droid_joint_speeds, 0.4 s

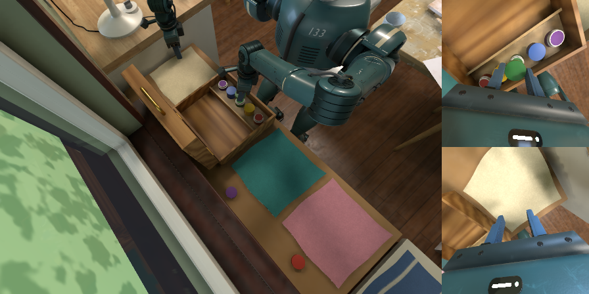R joints 134 70 -126 112 -75 91 -114, 394 -350 156, -1 -1 -100, -48 -87 1, 47. L joints 117 9 -106 116 -79 64 -121, 324 -50 108, 12 -11 -99, -71 -70 -1, 42. Torso joints 264. Base. Camera 635 324 829, -14 -33 -93, -77 63 -10

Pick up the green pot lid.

[0.00, 0.00, 0.00, 0.00, 0.00, 0.00, 0.00, 0.58, -0.04, -0.06, -0.03, -0.01, -0.06, -0.03, 0.06, 0.70, 0.000, 0.000, 0.000, 0.000]
